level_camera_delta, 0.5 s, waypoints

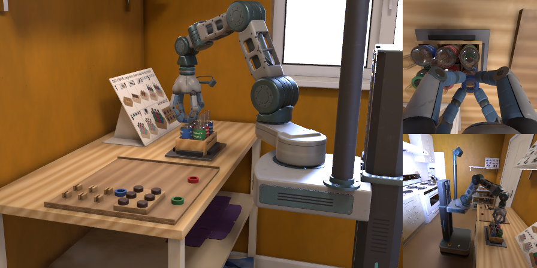R -49 386 1774, 0 100 0, -88 0 -48, 30, tips 0 -24 157, 25 0 157, 0 25 157, -24 0 157. Base. Camera 1331, 0 25 97, 100 -1 0

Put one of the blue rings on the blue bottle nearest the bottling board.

R500513500500500500485t500505498i493500497m500493497r507500497 B500500500
